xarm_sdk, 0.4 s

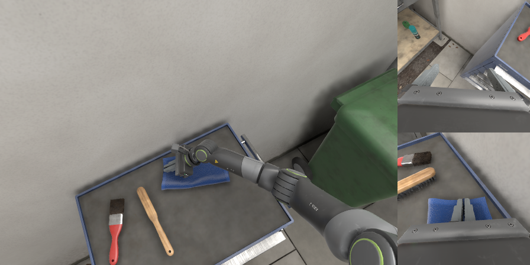R 642 -425 984, 72 27 -64, 35 -94 0, 4. L 571 268 1062, 58 -29 -76, -25 -95 17, 110. Camera 342 -144 1906, 22 -44 -87, -95 -31 -8
right.set_servo_cartesian([642.5, -424.9, 983.5, -179.7, -50.0, 20.0])
right.set_gripper_position(30)
left.set_servo_cartesian([570.9, 267.7, 1062.0, 167.5, -38.7, -6.8])
left.set_gripper_position(850)

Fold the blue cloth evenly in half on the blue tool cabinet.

right.set_servo_cartesian([631.3, -414.7, 1007.1, -180.0, -50.0, 20.2])
right.set_gripper_position(0)
left.set_servo_cartesian([571.2, 267.6, 1061.8, 167.5, -38.8, -6.7])
